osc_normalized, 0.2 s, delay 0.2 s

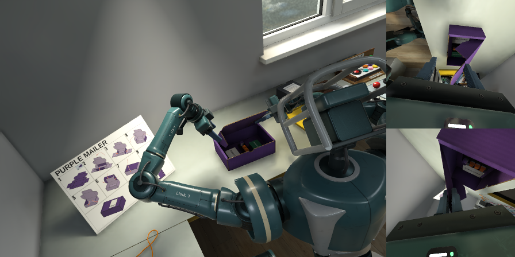R 524 7 951, 24 86 -45, -76 -12 -64, 7. L 425 217 1033, 8 -47 -88, 100 0 9, 66. Base. Camera -367 358 1698, 79 -6 -61, -22 -96 -19

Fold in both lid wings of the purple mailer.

[-0.041, -0.007, -0.045, 0.026, -0.160, 0.006, 0.92, 0.040, -0.307, -0.054, 0.143, 0.010, -0.052, -0.20, 0.000, 0.000, 0.000]
